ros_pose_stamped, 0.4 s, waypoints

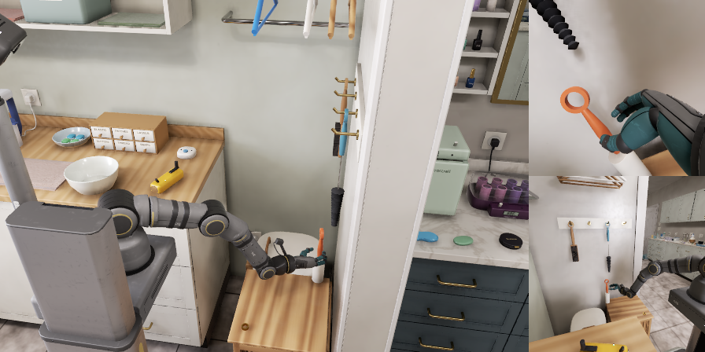R 405 -531 751, 91 -37 -19, -38 -93 -1, 33, tips 13 18 104, 18 63 105, 4 65 105. Camera -797 -532 1812, 84 13 -53, 16 -99 0
pose: {position: {x: 0.4052, y: -0.5314, z: 0.7508}, orientation: {x: 0.757, y: -0.149, z: 0.625, w: 0.119}}
gripper: {position: 0.0334}
thumb: {thumb_x: 0.0131, thumb_y: 0.0181, thumb_z: 0.1039}
index: {index_x: 0.0177, index_y: 0.0632, index_z: 0.1051}
middle: {middle_x: 0.0035, middle_y: 0.0651, middle_z: 0.1050}

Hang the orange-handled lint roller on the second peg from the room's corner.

pose: {position: {x: 0.4325, y: -0.5424, z: 0.7418}, orientation: {x: 0.758, y: -0.151, z: 0.624, w: 0.120}}
gripper: {position: 0.0348}
thumb: {thumb_x: 0.0128, thumb_y: 0.0153, thumb_z: 0.1043}
index: {index_x: 0.0178, index_y: 0.0637, index_z: 0.1053}
middle: {middle_x: 0.0035, middle_y: 0.0633, middle_z: 0.1052}
